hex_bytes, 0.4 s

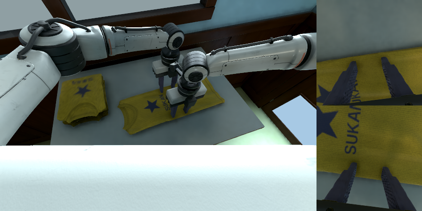R 94 473 237, 0 100 0, 94 0 34, 52. L 45 473 373, 1 100 0, 94 -1 34, 50. Base. Head 0 60. Camera 1256, 0 87 50, 100 0 0

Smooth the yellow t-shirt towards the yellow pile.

7FA7FF82180080080098C8027FE83B8008008009B3800800800800800
